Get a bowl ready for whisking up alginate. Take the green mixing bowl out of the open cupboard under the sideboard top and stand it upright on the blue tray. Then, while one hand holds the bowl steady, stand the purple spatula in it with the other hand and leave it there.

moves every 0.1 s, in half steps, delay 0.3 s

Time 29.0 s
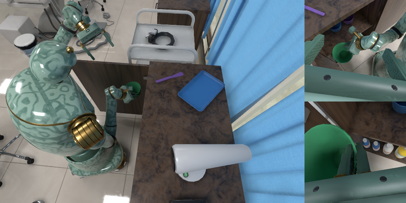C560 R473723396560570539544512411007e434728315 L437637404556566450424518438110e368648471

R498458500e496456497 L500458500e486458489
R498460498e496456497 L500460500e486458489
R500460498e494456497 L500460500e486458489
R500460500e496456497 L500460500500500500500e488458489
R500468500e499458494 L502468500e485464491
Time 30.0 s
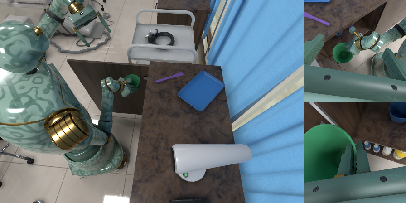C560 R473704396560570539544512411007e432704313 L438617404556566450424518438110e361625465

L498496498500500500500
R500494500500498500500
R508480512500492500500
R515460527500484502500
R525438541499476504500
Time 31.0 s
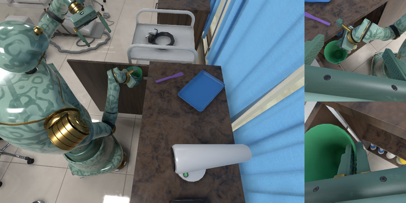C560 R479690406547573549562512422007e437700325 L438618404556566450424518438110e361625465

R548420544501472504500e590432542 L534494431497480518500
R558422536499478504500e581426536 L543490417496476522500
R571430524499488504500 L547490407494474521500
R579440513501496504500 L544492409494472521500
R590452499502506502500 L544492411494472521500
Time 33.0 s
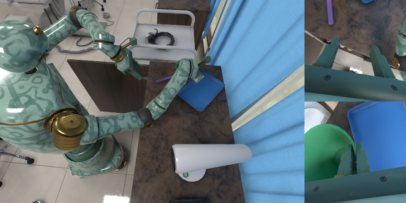C560 R558658386539576552568515428007e492662324 L487643374559581503513495401058e412606430

R523506447502488500500 L526542536507480493500e508512491
R512502468500492500500 L514524523505488497500e503496493
R503500484 L506510513e501492496
hold
hold
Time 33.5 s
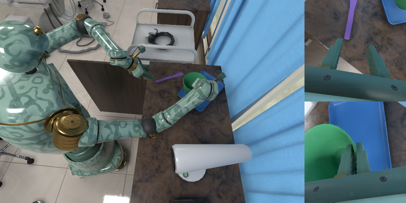C560 R567661367529576558578516440007e496661312 L497659387561576523536500407046e416614428

hold
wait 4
R506516499 L505512505
R515534499502500502500 L512526511
R513536498 L519536516e502510498
R504526499 L523540519500500498500e502512498
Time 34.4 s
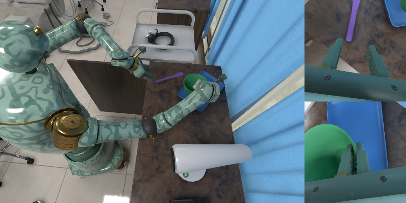C560 R568662366528576558579516441007e497661311 L498660388561576524537500407046e416613428

R500516500 L521542518e504524499
R498512500 L519540518
L515530515
L510520510
hold
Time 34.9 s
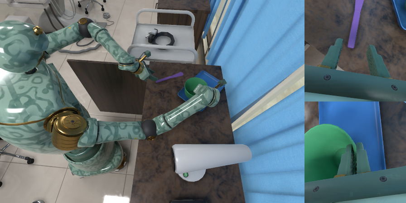C560 R570670366527576558579517441007e496663310 L504671393561576525538500407046e417618427

hold
hold
R500500500 L507514503500502500500
R498502500 L515528505
R498504500 L517532505
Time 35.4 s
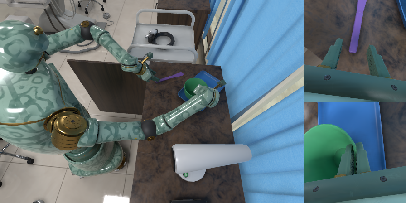C560 R570670366527576558579517441007e496663310 L506675395561575525537500407046e418621427

L515530505
L509524504
L504518503
L502508500
hold
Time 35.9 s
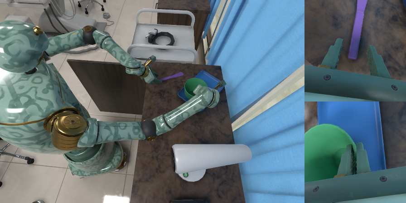C560 R570671366527576559579518441007e496663310 L510682396561576524537500407046e419627425

hold
L498498500500500500460
L498498500500500500460
L500498500500500498469
hold
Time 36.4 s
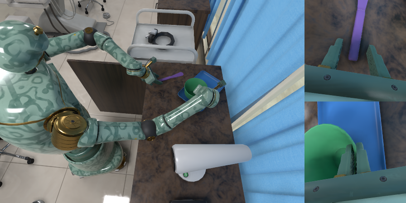C560 R570671366527576559579518441007e496663310 L510684396561576524537500407045e419629424

L498498500
L498484502
L497470506
L495458507
L494454509
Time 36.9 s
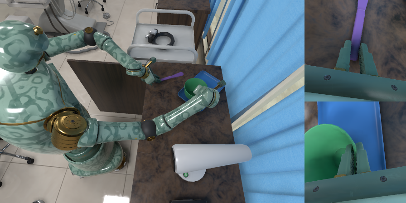C560 R570671366527576559579518441007e496663310 L510684396562575524537500407017e419629425

L495462507
R500504500 L497476504
hold
L500496500
hold
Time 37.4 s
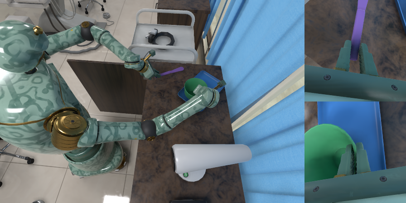C560 R570671366527576559579518441007e496663310 L509674398562575524537500407017e418622427

hold
L504492491491504496500
L508484481482508490500
L509478473476510485500
L510476467471510482500
L512474468469510480500
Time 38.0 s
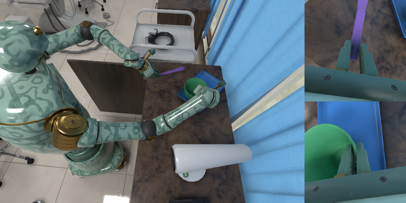C560 R570671366527576559579518441007e496663310 L510672397563575519535495406017e417622428

L512474468469512482500
L512474468469512484500
L512474468468512486500
L510476467467512492500
L510478471464510495500
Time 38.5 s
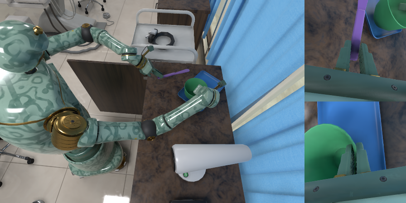C560 R570671366527576559579518441007e496663310 L513665388575565492522464409017e413630434

L511482474464510497500
L511482474465512499500
L509484475465512501500
L509486475464512505500
L510486478466512508500
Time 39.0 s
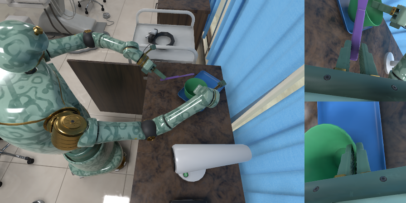C560 R570671366527576559579518441007e496663310 L516659380576554465511435425017e412640434

L510486480466510508500
L510488480466506510500
L512488480467504510500
L514490482469498512500
L517492485470490517500
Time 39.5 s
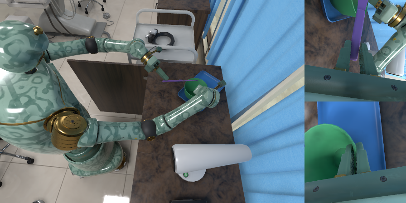C560 R570671366527576559579518441007e496663310 L519655374568543441509414449017e414646429

L519496487472484519500
L520498490476482520500
L520500490478480520500
L518498489478480520500
L520500492478478520500
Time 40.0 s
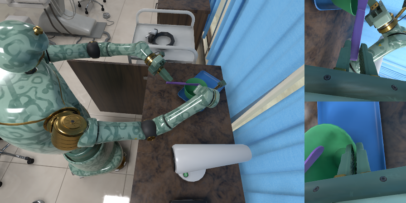C560 R570671366527576559579518441007e496663310 L524653369567535435526406477017e417648422

L520500490478480520500
L520500490478480520500
L518498491476480520500
L518498491478480520500
L520498490478480520500
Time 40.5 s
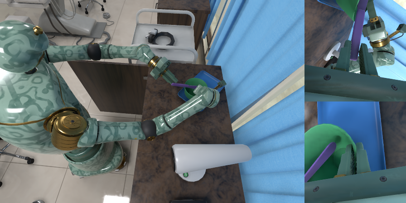C560 R570671366527576559579518441007e496663310 L530653367572535441546411504017e420647417

L520500490478480520500
L518500491478480518500
L512502492483484515500
L507502495490490510500
hold
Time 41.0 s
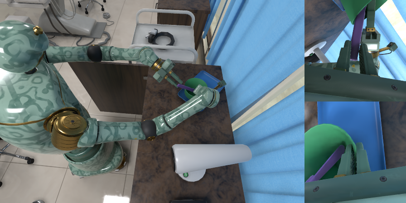C560 R570671366527576559579518441007e496663310 L536653364577537448559428535017e424643409

hold
hold
L500500500500500502532
hold
L498500498
hold
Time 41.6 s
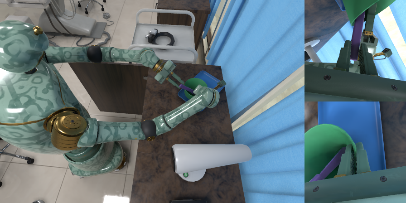C560 R570671366527576559579518441007e496663310 L537653363578538449560432541017e424643407

L491494506
L476484518
L457472530
L439460539
L433456542
